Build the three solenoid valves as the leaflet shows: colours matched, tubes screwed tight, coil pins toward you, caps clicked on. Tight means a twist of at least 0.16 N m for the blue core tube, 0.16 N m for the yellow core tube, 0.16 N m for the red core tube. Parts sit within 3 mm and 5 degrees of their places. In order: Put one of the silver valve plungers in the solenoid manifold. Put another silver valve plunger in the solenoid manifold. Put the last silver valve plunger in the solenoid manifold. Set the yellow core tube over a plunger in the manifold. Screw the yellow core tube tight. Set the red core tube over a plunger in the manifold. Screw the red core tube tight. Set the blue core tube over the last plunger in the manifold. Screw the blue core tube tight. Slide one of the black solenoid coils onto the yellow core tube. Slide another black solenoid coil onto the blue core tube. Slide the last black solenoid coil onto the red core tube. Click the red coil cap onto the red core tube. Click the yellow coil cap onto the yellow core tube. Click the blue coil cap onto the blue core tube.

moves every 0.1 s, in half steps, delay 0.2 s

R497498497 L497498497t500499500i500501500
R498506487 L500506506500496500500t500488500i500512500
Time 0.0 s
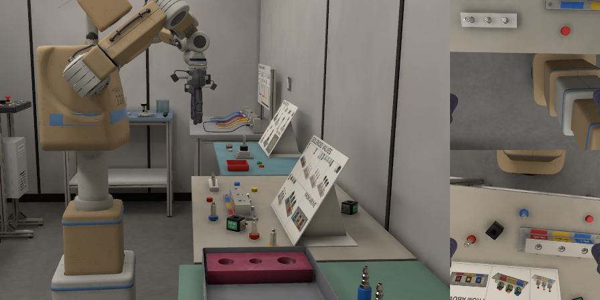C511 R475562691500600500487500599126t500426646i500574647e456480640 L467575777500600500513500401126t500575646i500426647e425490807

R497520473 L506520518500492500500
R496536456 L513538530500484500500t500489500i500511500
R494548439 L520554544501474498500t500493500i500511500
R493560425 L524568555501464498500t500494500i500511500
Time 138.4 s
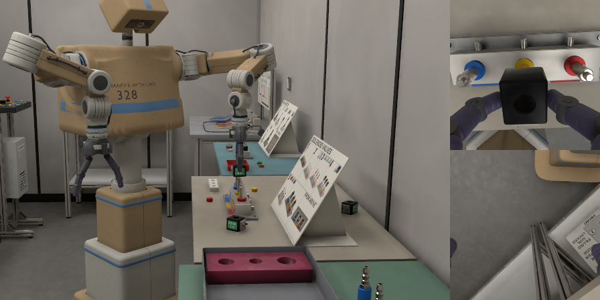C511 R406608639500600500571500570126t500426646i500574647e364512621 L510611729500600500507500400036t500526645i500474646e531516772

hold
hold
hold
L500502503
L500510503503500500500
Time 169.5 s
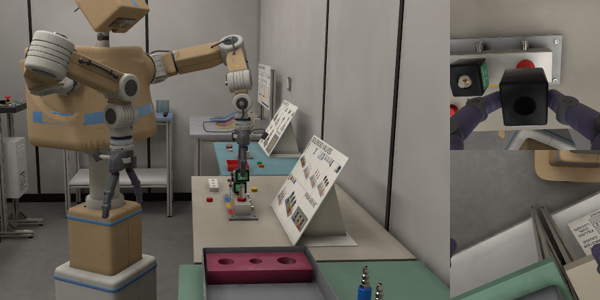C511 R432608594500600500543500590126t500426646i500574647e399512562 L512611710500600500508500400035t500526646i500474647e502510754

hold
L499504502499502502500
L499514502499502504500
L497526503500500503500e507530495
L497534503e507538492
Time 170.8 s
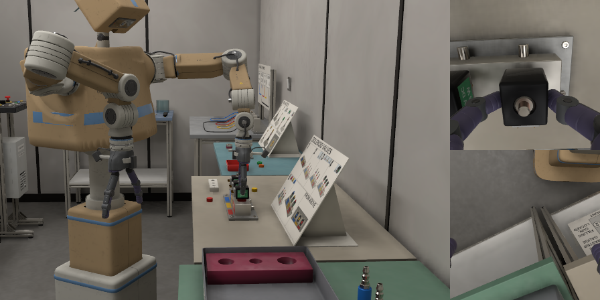C511 R432608594500600500543500590126t500426646i500574647e399512562 L513627710498600500507501400035t500526645i500474647e504523751

Lt500494499i500509498
Lt500501500i500499500
L499496502t500503500i500497500
L497480503t500505500i500496500
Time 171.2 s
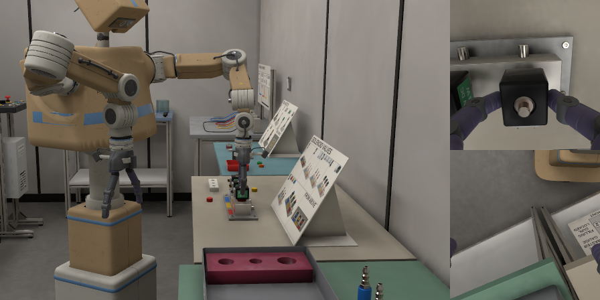C511 R432608594500600500543500590126t500426646i500574647e399512562 L513627710498600500507500400038t500527646i500473647e504523751

L497460503t500511500i500490500
L496444505500498500500t500508500
L493438508500494500500i500494500
L484448521500490500500
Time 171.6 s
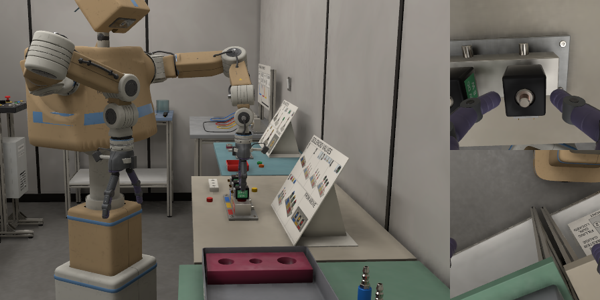C511 R432608594500600500543500590126t500426646i500574647e399512562 L512620710498600500508500400055t500537646i500465647e504518753

L474464536500486500500
L461480554502482501500
L450488570502476501500
L441494584500474500500
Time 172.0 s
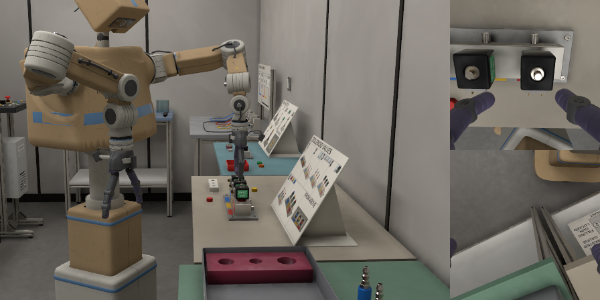C511 R432608594500600500543500590126t500426646i500574647e399512562 L508612716499600500517500402058t500537646i500463647e503514762

L434502591500474500500
L434516591500476500500
L437526588502476501500
L443526580502476501500
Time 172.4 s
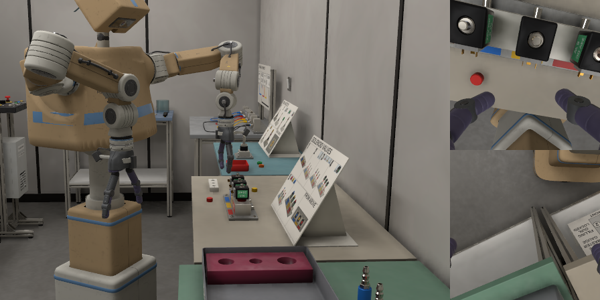C511 R432608594500600500543500590126t500426646i500574647e399512562 L494613734500600499535499406058t500537646i500463647e499516780

L450526570501476498500
Re503502500 L462534549501478498500e478546547
Re503500500 L475548531500482500500e488552526
L487560515502488501500e496552507
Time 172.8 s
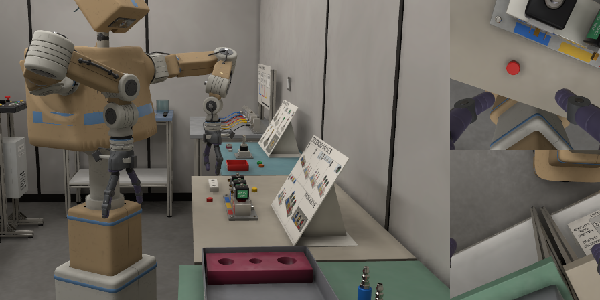C511 R432608594500600500543500590126t500426646i500574647e399512562 L484620748500600499551499414058t500537646i500463647e494524794

L496564505500492500500e498550499
L497554500e500540494
L497538500e498530493
L497518500
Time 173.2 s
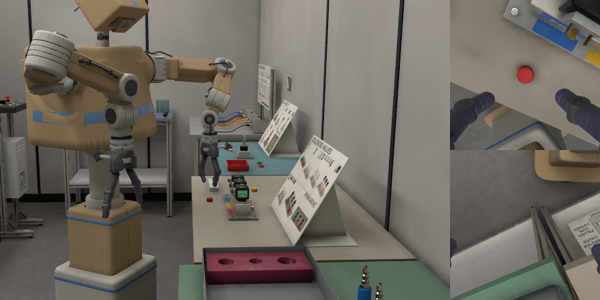C511 R433608594500600500543500590126t500426646i500574647e399512562 L483633750500600500556500417058t500537646i500463647e493533794

L497504500
hold
L497498500
hold
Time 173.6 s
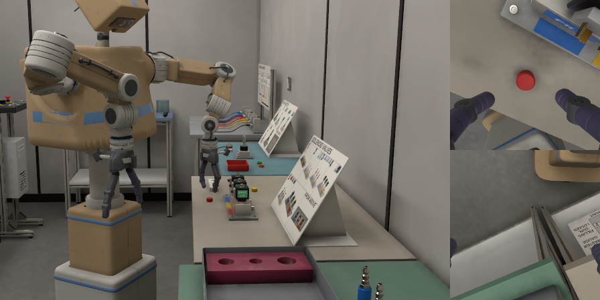C511 R432608594500600500543500590126t500426646i500574647e399512562 L483636750500600499556500417058t500537646i500463647e493536794

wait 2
L498496499
hold
L498498499
hold
L497498500
L497502500t500490500i500510500
L499512502t500494500i500509499
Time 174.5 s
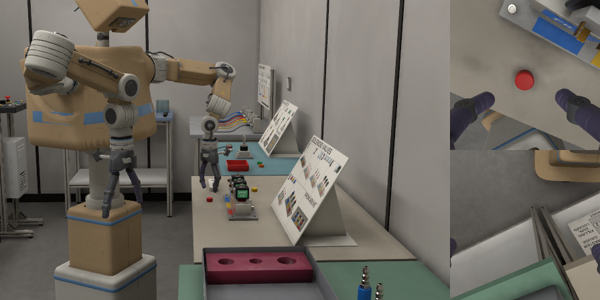C511 R432608594500600500543500590126t500426646i500574647e399512562 L483636750500600499556500417058t500537646i500463647e493536794

L500522500t500497500i500504500
L500528500t500498500i500503500
L499528502501500498500t500489498i500514497
L499526502t500496500i500503500
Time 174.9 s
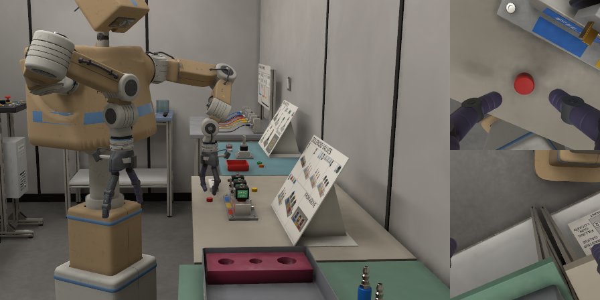C511 R432608594500600500543500590126t500426646i500574647e399512562 L483640750500600500556500417045t500531646i500470647e493538793

L498520499t500493499i500511498
L497518500t500503501i500496501
L499514502i500496501
hold
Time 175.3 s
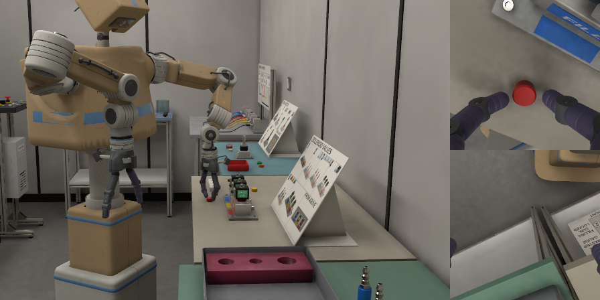C511 R432608594500600500543500590126t500426646i500574647e399512562 L483645750500600500556500417028t500524645i500479645e493541791

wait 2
Lt500496500i500504500
hold
Lt500495500
L498498499t500496500i500504500
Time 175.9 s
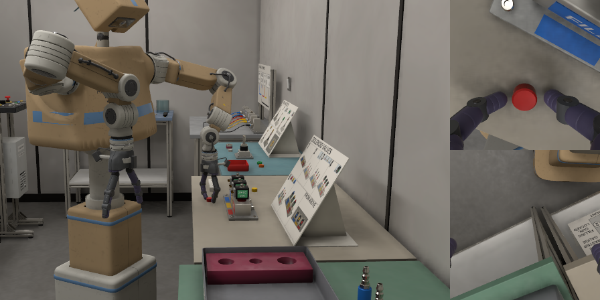C511 R432608594500600500543500590126t500426646i500574647e399512562 L483646750500600500556500417031t500524646i500477646e493542792

Lt500496500i500504500
Lt500496500
Lt500496500i500504500
L499494502t500501500i500499500
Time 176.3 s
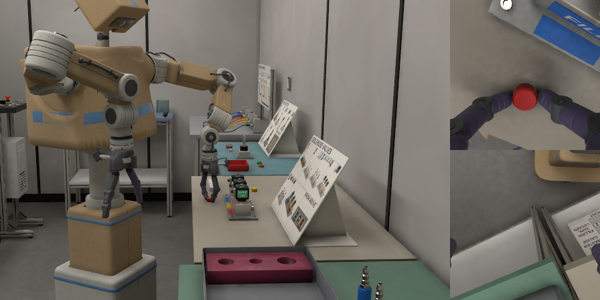C511 R432608594500600500543500590126t500426646i500574647e399512562 L483646750500600500556500417022t500520646i500481646e493542791

L497478503t500495498i500508497
L497458500t500489496i500516494
L497434500t500485494i500522491
L498418499i500520492
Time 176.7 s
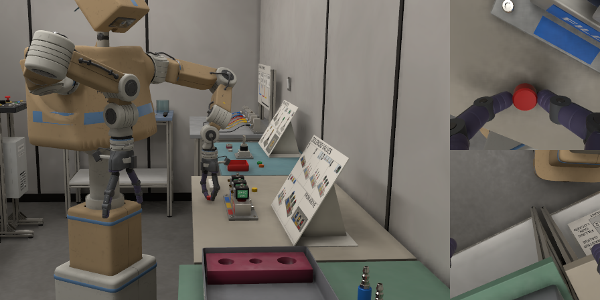C511 R432608594500600500543500590126t500426646i500574647e399512562 L483642750501600500556500417019t500518645i500482646e493540793

L499410502t500486495i500520492e501446508
L497412500
L502426494
L509444487
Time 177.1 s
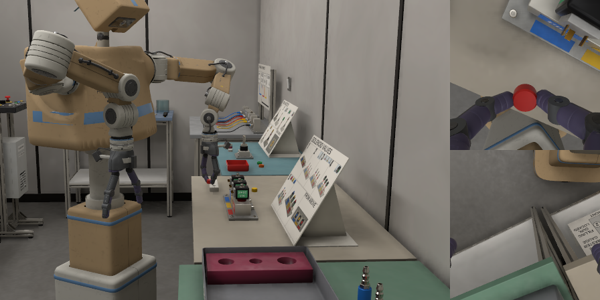C511 R432608594500600500543500590126t500426646i500574647e399512562 L483624750501600499556499417018t500517645i500483645e492529796

L520464467
L533478449
L545476433
L551468423
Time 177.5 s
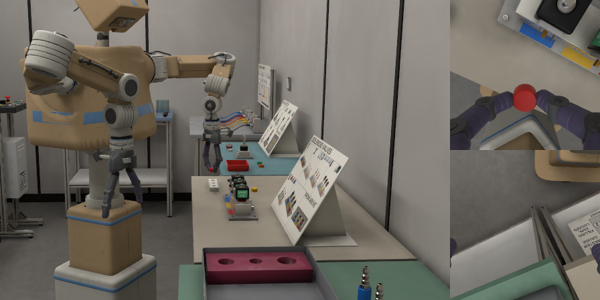C511 R432608594500600500543500590126t500426646i500574647e399512562 L488616744501600500556500417017t500517645i500483646e496524790

L559466411e530470417
L561472405e525462405
L560484409e519472408
L554494420e513490418
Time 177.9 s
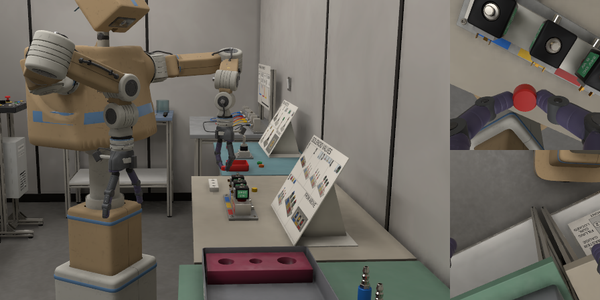C511 R432608594500600500543500590126t500426646i500574647e399512562 L501611726500600500556500417017t500517645i500483646e502518773

L546504434e508502430
L535512451
L519522472498500499500
L508530488
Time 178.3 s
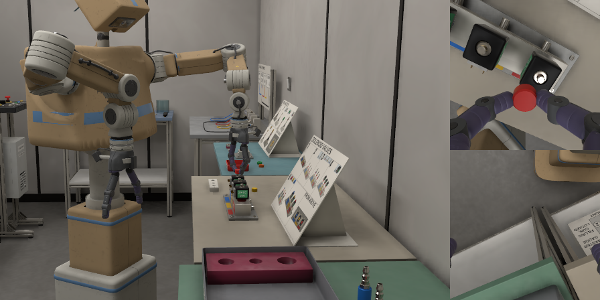C511 R432609594500600500543500590126t500426646i500574647e399512562 L511612711500600501556501417017t500517646i500483646e504517758

L501522498
hold
hold
hold
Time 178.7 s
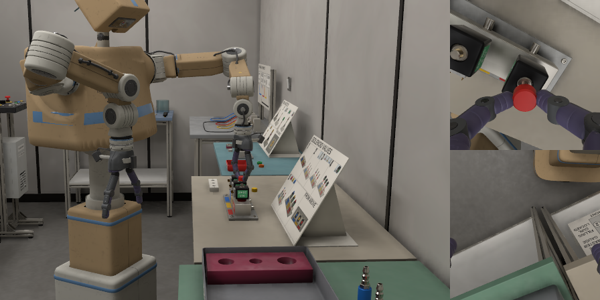C511 R432608594500600500543500590126t500426646i500574647e399512562 L512616709500600500556500417017t500517646i500483646e504520756

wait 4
L497496503
hold
hold
L499498502
L499502502
L497510503499500502500
L499518504
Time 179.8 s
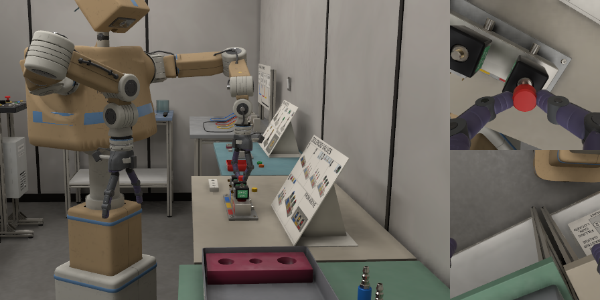C511 R432608594500600500543500590126t500426646i500574647e399512562 L512616710500600500556500417017t500517646i500483646e504520756

L500522503
L499520502
hold
hold
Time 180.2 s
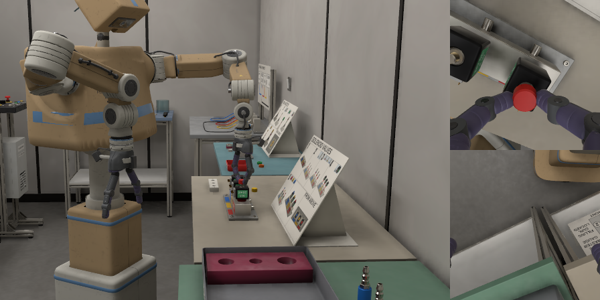C511 R432608594500600500543500590126t500426646i500574647e399512562 L513620710499600500556500417017t500517646i500483646e504523756

hold
L497498503t500493497i500510496
L497500503t500499500i500501500
Lt500502500i500498500
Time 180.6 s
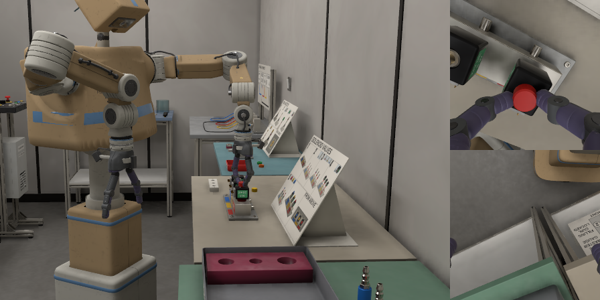C511 R432608594500600500543500590126t500426646i500574647e399512562 L513621710499600500556500417018t500517646i500483646e504524756

L499496502t500504500i500496500
L497494500t500504500i500496500
L497494500t500503500
Lt500503500i500497500
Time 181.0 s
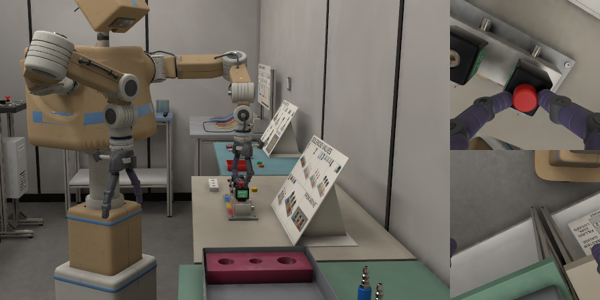C511 R432608594500600500543500590126t500426646i500574647e399512562 L513621710499600500556500417024t500521646i500480646e504524756

L499496502
hold
Lt500501500i500499501
L499496502501500498500t500496500i500503501
hold
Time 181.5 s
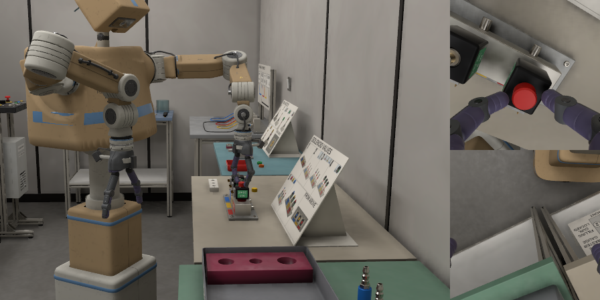C511 R432608594500600500543500590126t500426646i500574647e399512562 L512620710499600500556500417031t500524646i500476646e504523756

Lt500496500i500505500
Lt500496500i500505500
Lt500496500i500505500
Lt500496500i500502500
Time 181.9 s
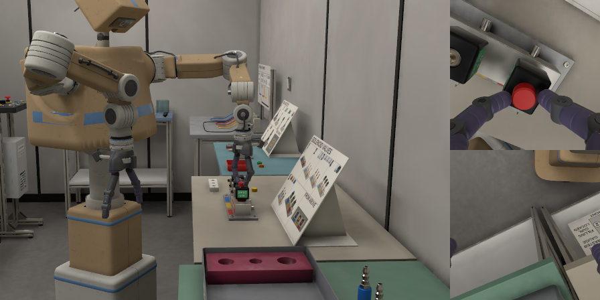C511 R432608594500600500543500590126t500426646i500574647e399512562 L513620710500600500556500417022t500519646i500481647e504523755

Lt500489496i500518493
Lt500478489i500534481
Lt500469482i500546469
L497502503i500544470
L497506503t500470482i500545470
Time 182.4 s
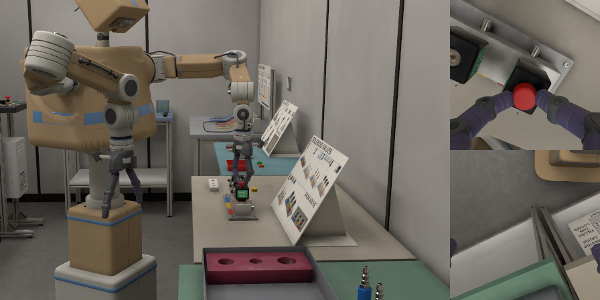C511 R432608594500600500543500590126t500426646i500574647e399512562 L513620710500600500556500417017t500516645i500483646e504523755

L499510502t500470483
L497512503
L497512503
hold
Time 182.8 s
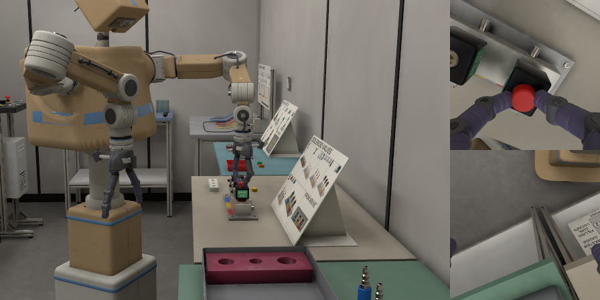C511 R432608594500600500543500590126t500426646i500574647e399512562 L513621710500600500556500417016t500516645i500483646e504524755

hold
L497508503
L497502503
L497496503
L497490503
L497486503
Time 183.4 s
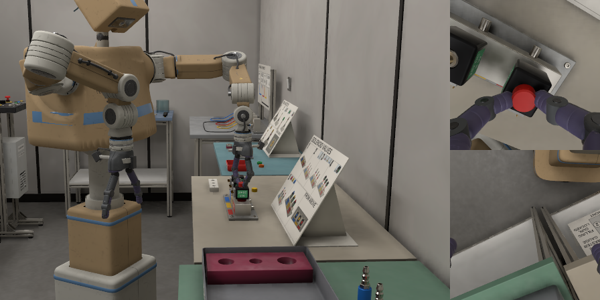C511 R432609594500600500543500590126t500426646i500574647e399512562 L513621710500600500556500417016t500516645i500483646e504524755

L497486503
hold
hold
L499492502t500484493i500525488
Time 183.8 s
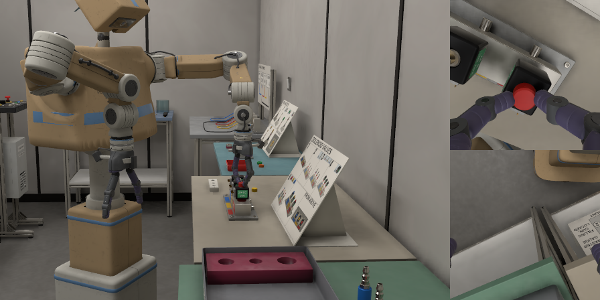C511 R432608594500600500543500590126t500426646i500574647e399512562 L513621710500600500556500417016t500516645i500483646e504523755

Lt500499500i500501500
Lt500502500i500498500
L499488502t500504500i500496500
L497474503t500510499i500490499
L499460507t500514500i500487500
L502456523t500510500
